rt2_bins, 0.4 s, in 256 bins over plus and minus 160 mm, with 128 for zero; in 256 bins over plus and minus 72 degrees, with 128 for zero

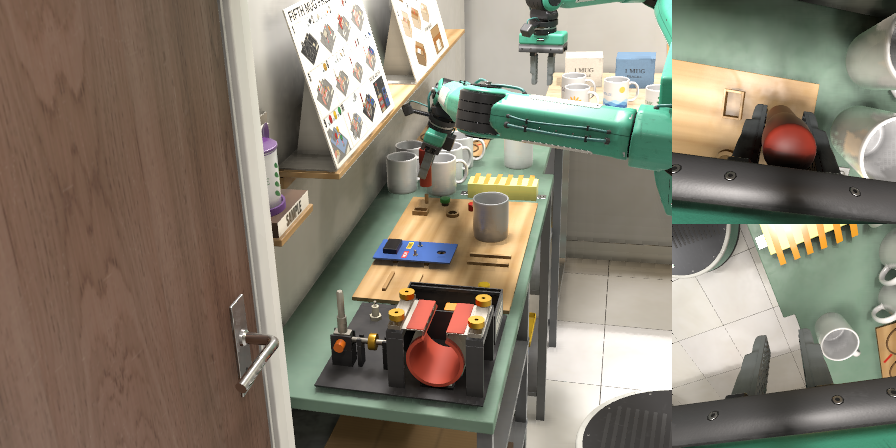R 454 -331 284, 0 0 -100, 100 -8 0, 28. L 701 -109 100, 34 3 -94, 8 -100 0, 32. Base. Camera 69 1851 849, 38 -84 -39, -92 -38 -7

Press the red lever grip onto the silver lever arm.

0 128 128 128 128 128 128 191 121 198 139 128 128 128 254 128 128 128
